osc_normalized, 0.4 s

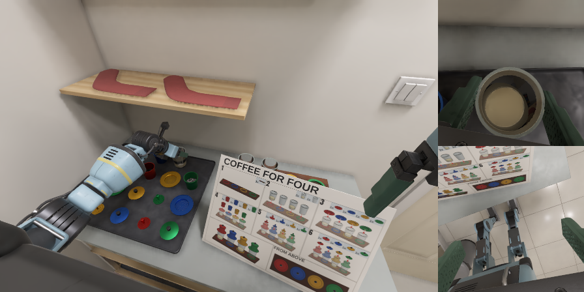R 300 -198 414, 0 0 -100, -14 -99 0, 110. L 665 352 83, 64 -18 -75, -27 -96 0, 66. Base. Head 15 40. Camera 134 22 621, 74 20 -64, 26 -97 0

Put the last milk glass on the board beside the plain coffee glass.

[0.000, 0.000, 0.000, 0.000, 0.000, 0.000, -1.00, -0.254, -0.053, 0.180, -0.002, 0.001, -0.026, -0.01, 0.000, 0.000, 0.000, 0.000, 0.000]
